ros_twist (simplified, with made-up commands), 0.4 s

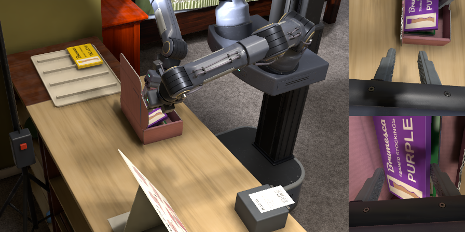R 542 48 801, 38 -3 -92, -92 7 -38, 70. L 626 243 939, -6 -60 -80, -100 9 0, 34. Base. Camera 1226 1353 1870, -41 -68 -61, -87 49 4

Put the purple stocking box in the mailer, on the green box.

right_twist: {linear: {x: -0.006, y: 0.000, z: -0.075}, angular: {x: 0.02, y: 0.39, z: 0.00}}
right_gripper: {position: 0.070}
left_twist: {linear: {x: 0.000, y: 0.000, z: 0.000}, angular: {x: 0.00, y: 0.00, z: 0.00}}
left_gripper: {position: 0.034}
cmd_vel: {linear: {x: 0.000, y: 0.000}, angular: {z: 0.000}}
